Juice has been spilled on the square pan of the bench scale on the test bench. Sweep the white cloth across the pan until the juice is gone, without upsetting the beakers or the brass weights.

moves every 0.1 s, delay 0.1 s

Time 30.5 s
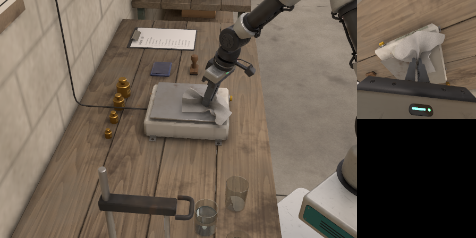C537 R522695525475595518442501418007e586564472

R499469471498493499500
R499452476498490499500
R500444474499488499500
R499447466499485498500
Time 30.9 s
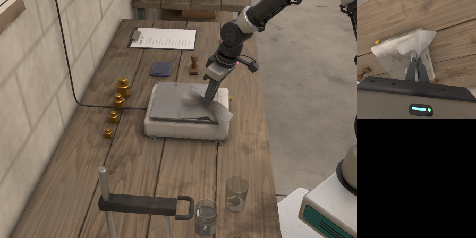C537 R522682516475596514451500413007e592557464

R498452458499484498500
R498460451499483498500
R498468445499483499500
R498475444499483499500
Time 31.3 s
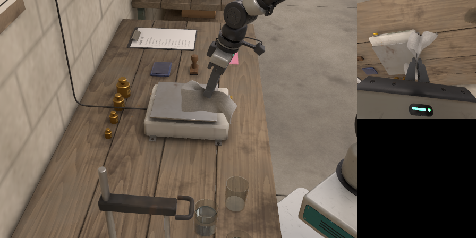C537 R522667500475596509468501405008e599549451

R498480447499485499500
R498488464499489499500
R499494481
hold
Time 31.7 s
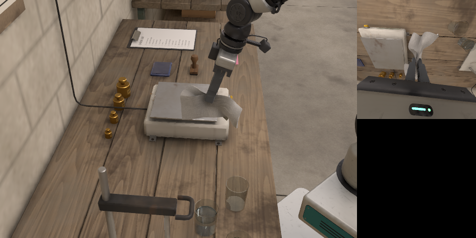C537 R521662486474597505482501402008e602545442

hold
hold
hold
hold
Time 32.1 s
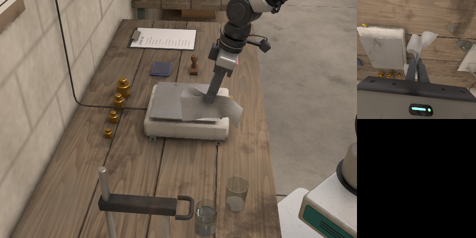C537 R521662486475597505482500402008e602545442

hold
hold
hold
hold
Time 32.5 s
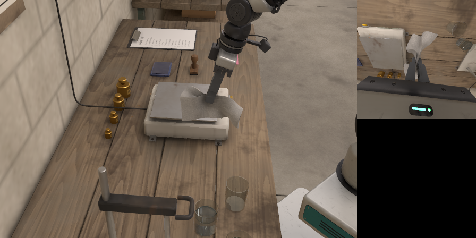C537 R521662486475597505482500402008e602545442

hold
hold
hold
hold
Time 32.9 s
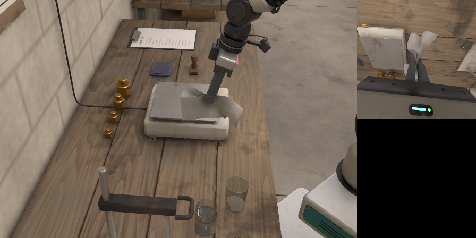C537 R521662486475597505482500402008e602545442

hold
hold
hold
hold
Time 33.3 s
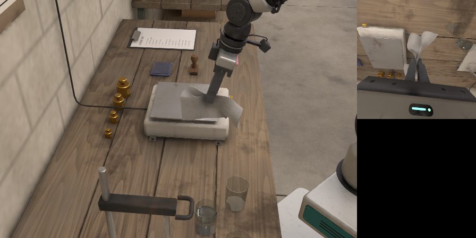C537 R521662486475597505482500402008e602545442

hold
hold
hold
hold
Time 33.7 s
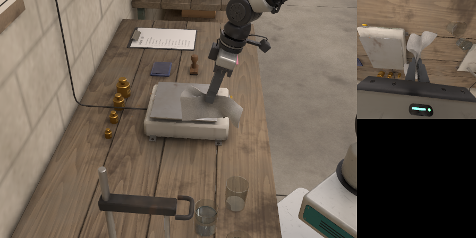C537 R521662486475597505482500402008e602545442

hold
hold
hold
hold
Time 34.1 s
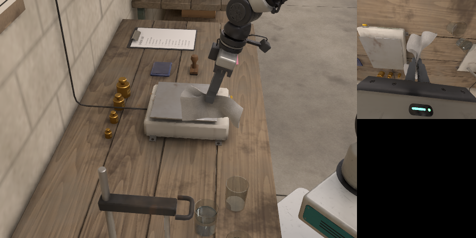C537 R521662486475597505482500402008e602545442

hold
hold
hold
hold
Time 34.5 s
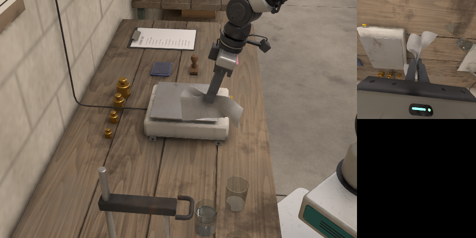C537 R521662486475597505482500402008e602545442

hold
hold
hold
hold
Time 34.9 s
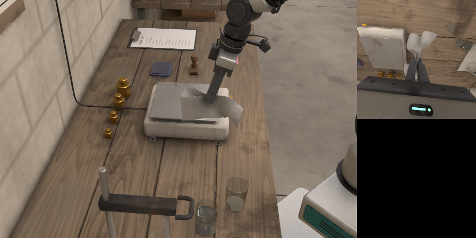C537 R521662486475597505482500402008e602545442

hold
hold
hold
hold
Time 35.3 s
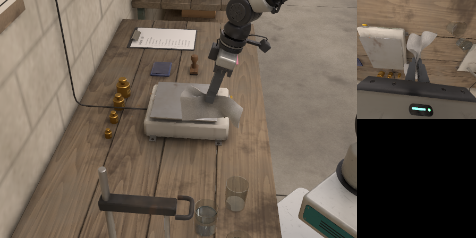C537 R521662486475597505482500402008e602545442

R485502489
R469503478500499501500
R453505467
R447505463500499502500
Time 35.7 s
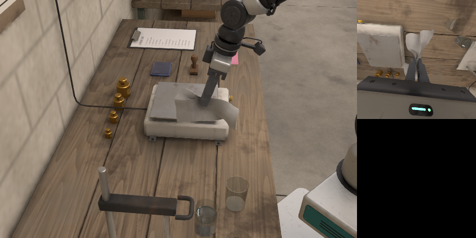C537 R513663480474596505482500402008e598546444

R444505461
R443506460500499503500
R443506460
R444506460501499503500e464514504
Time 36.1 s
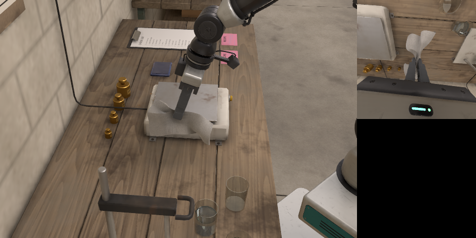C537 R494665466472596505483500402008e587550446

R444505461
R444505460
R443505461500500502500
R444506461500500503500
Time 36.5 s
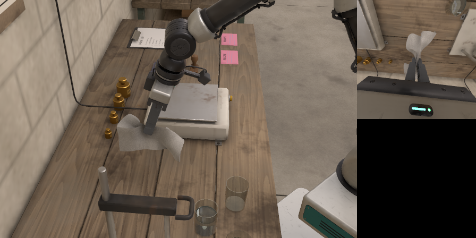C537 R475666453471595505483500402008e573556446

R444507461
R445510461500499503500
R448518463
R452528467501499502500
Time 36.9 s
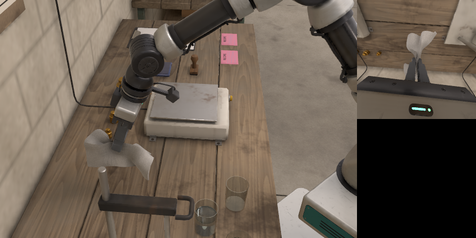C537 R458669441468595505483500402008e561562443

R461539473501499502500
R469548478
R479555485
R485558490
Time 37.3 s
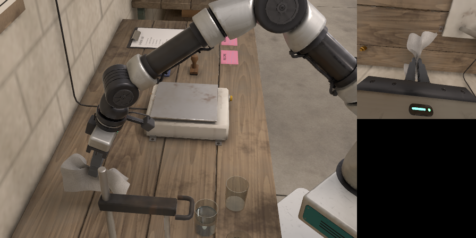C537 R445682431467594506483501401008e547573438

R490560493
R493559495
R495553496
R496543497
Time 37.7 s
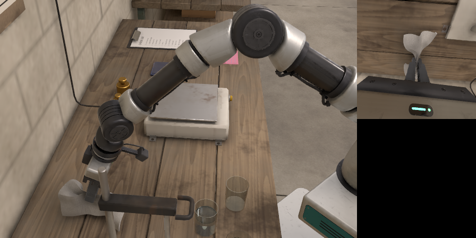C537 R442703429467594506483500401008e538585435

R497527498
hold
R499504500500500501500
hold
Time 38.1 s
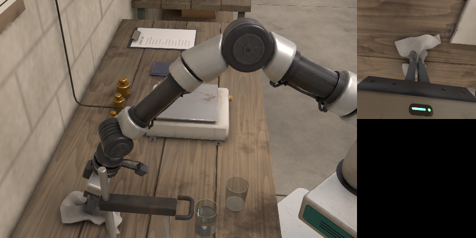C537 R440712428466594506483500401008e534592433

hold
R501501500
R501501500500500499540
R501501500500500499540
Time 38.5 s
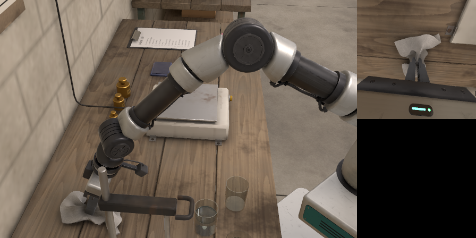C537 R440712428466594506483500401008e534592433

R501501500500500500540
R501501501500500500540
R501501501500500500540
R500500500500500500528
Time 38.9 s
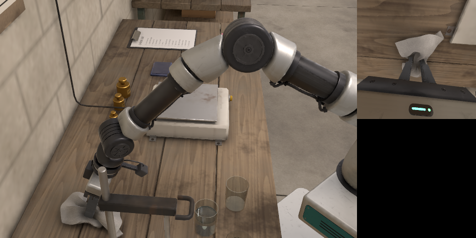C537 R441712428466594506483500402038e534592433

hold
hold
R501498500500500500536
R504489499e505492505
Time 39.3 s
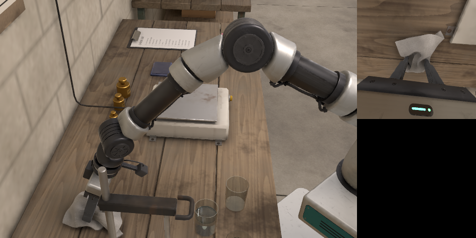C537 R441712428466594506483500402076e534591433

R507477499500500500525e511482505
R511461498
R514451498500500500510
R517445497
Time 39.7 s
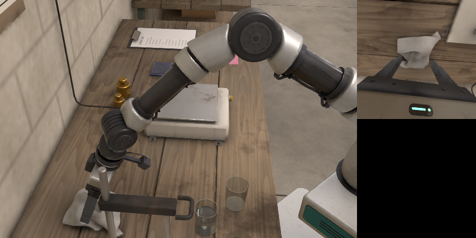C537 R443703428466594506483500402110e537587435

R518444497500500500511
R518444497
R518446496500500499506
R515453497
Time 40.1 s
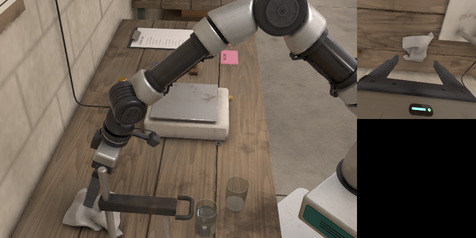C537 R450682427466594506483500402128e549570434

R512462498
R507478498
hold
R501498500
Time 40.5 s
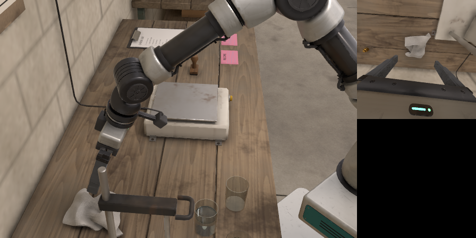C537 R453672426466594506483500402128e554565434

hold
hold
hold
hold
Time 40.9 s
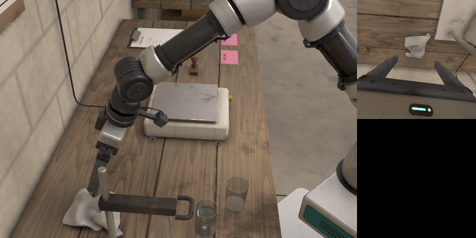C537 R453672426467594506483500402128e554565434

hold
hold
hold
hold
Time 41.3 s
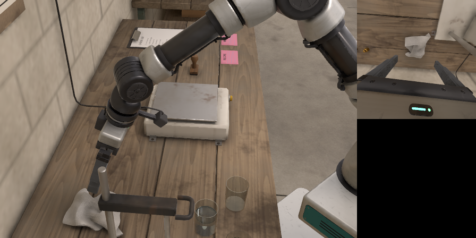C537 R453672426467594506483500402128e554565434

hold
hold
hold
hold
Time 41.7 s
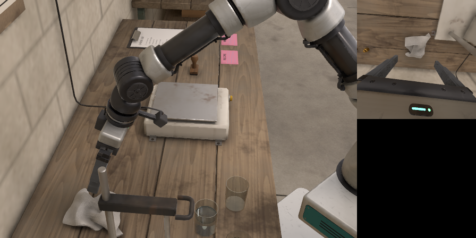C537 R453672426467594506483500402128e554565434

hold
hold
hold
hold
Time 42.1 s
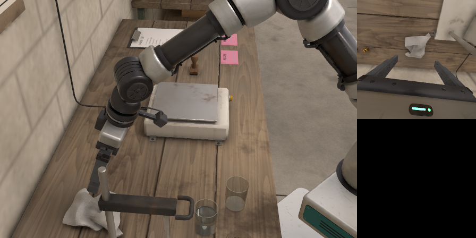C537 R453672426467594506483500402128e554565434

done
